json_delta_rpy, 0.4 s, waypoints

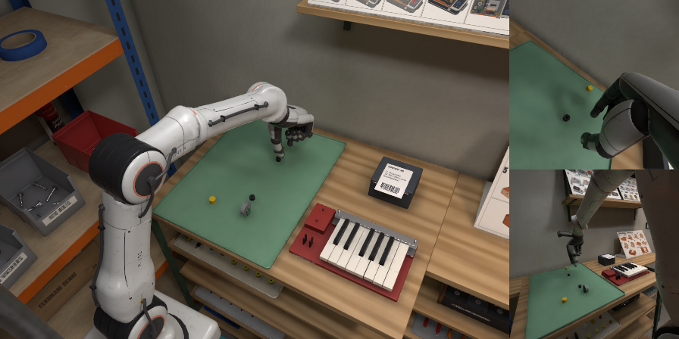R 712 -53 981, -3 0 -100, 100 -7 -3, 21, tips 21 37 177, 21 95 178, 9 62 106, -14 57 94, -30 55 85. Base. Camera -86 -450 1801, 58 38 -71, 47 -88 -9

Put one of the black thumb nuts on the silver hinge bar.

{"arm": {"position": {"x": 19.0, "y": 38.6, "z": -30.0}, "rotation": {"roll": -1.4, "pitch": -0.3, "yaw": -2.3}, "grip": 0.16, "thumb": {"thumb_x": 0.6, "thumb_y": -0.1, "thumb_z": 0.1}, "index": {"index_x": 0.2, "index_y": 0.0, "index_z": 0.3}, "middle": {"middle_x": -0.1, "middle_y": -0.3, "middle_z": 0.4}, "ring": {"ring_x": -0.2, "ring_y": -0.1, "ring_z": -0.1}, "little": {"little_x": 0.7, "little_y": 0.1, "little_z": 0.4}}, "base": {"forward": -0.1, "left": -0.1, "turn_left": 0.0}}
